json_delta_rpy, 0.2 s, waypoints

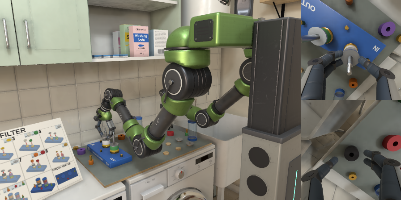R 733 -250 64, 0 0 -100, -78 63 0, 62, tips 0 -40 146, 12 39 147, -12 39 147. L 673 245 109, -2 0 -100, 90 44 -2, 34, tips 0 26 144, 12 -26 146, -12 -24 146. Base. Camera -416 737 546, 79 -58 -21, -60 -80 -3

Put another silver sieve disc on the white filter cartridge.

{"right": {"position": {"x": 0.1, "y": 0.0, "z": -0.1}, "grip": 0.50, "thumb": {"thumb_x": 0.0, "thumb_y": -0.5, "thumb_z": 0.1}, "index": {"index_x": 0.0, "index_y": 0.4, "index_z": 0.0}, "middle": {"middle_x": 0.0, "middle_y": 0.4, "middle_z": 0.0}}, "left": {"position": {"x": 0.1, "y": 0.5, "z": -18.5}, "rotation": {"roll": 0.0, "pitch": -0.1, "yaw": 0.0}, "grip": 0.15, "thumb": {"thumb_x": 0.0, "thumb_y": -19.7, "thumb_z": -6.8}, "index": {"index_x": 0.0, "index_y": 18.0, "index_z": -5.9}, "middle": {"middle_x": 0.0, "middle_y": 15.7, "middle_z": -4.9}}, "base": {"forward": -0.1, "left": 0.0, "turn_left": 0.0}}
